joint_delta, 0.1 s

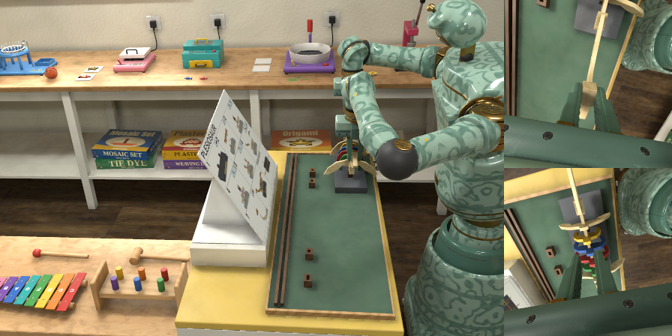R joints 103 29 -70 116 -130 132 128, 430 -85 201, -1 5 -100, -100 -2 1, 18. L joints 105 44 -76 123 142 -123 -146, 427 154 182, 0 -5 -100, -100 -2 0, 18. Torso joints 215. Base. Camera 516 1536 927, 13 -86 -49, -99 -12 -5

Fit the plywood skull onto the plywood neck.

L499498500499499500500512 B500500500
